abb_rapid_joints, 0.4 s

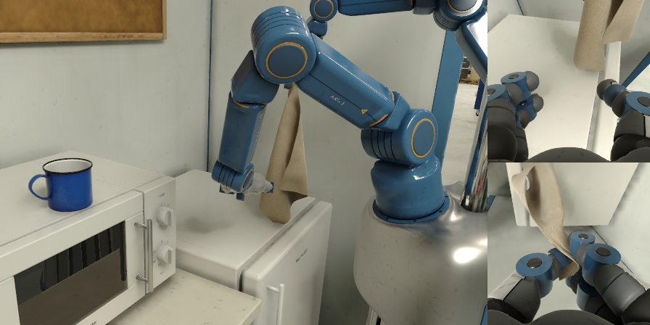R joints -49 46 11 70 -35 65 17, 431 246 1271, 36 14 -92, 57 75 33, 0, tips 0 -6 116, 16 8 120, -19 3 117. L joints 110 35 44 128 57 38 -70, 300 404 1018, 79 -40 -47, -46 -89 0, 60, tips 0 42 116, 15 -40 117, -15 -41 117. Torso joints 287. Camera -715 722 1426, 91 -27 -31, -27 -96 5
T_ROB_R: MoveAbsJ [-48.7,46.4,10.6,70.0,-34.9,65.5,16.6], vmax, fine, tool0;
T_ROB_R: g_MoveTo 0.0;
T_ROB_R: Set_thumb [0.0,-5.6,115.8];
T_ROB_R: Set_index [16.5,8.1,119.6];
T_ROB_R: Set_middle [-19.5,2.6,116.9];
T_ROB_L: MoveAbsJ [110.2,35.2,43.7,127.9,57.2,37.8,-70.2], vmax, fine, tool0;
T_ROB_L: g_MoveTo 59.8;
T_ROB_L: Set_thumb [0.0,42.0,116.0];
T_ROB_L: Set_index [14.9,-40.0,117.4];
T_ROB_L: Set_middle [-15.1,-40.9,117.2];
Set_torso [286.5];

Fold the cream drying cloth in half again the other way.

T_ROB_R: MoveAbsJ [-48.1,46.9,13.5,70.5,-33.3,64.1,11.8], vmax, fine, tool0;
T_ROB_R: Set_thumb [0.0,9.7,104.0];
T_ROB_R: Set_index [15.7,-7.3,110.9];
T_ROB_R: Set_middle [-15.5,-7.6,110.4];
T_ROB_L: g_MoveTo 60.3;
T_ROB_L: Set_thumb [0.0,42.4,115.5];
T_ROB_L: Set_index [14.7,-40.7,117.3];
T_ROB_L: Set_middle [-15.6,-40.9,117.5];
